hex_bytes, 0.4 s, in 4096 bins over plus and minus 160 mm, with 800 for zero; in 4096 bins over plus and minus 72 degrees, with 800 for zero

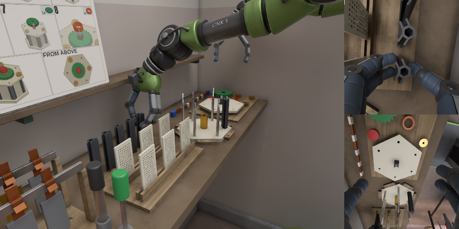R 232 148 981, -7 98 -20, 94 0 -33, 100, tips 0 -59 145, 12 58 147, -12 57 146. L -97 264 622, -19 94 -28, -87 -3 49, 15, tips 0 16 145, 12 -16 146, -12 -16 146. Base. Camera 351, -1 36 93, 100 3 0

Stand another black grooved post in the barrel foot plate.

80080080080080080035780080080080080080080080080085180371A800800800FF780080080080080080080080E802800800800
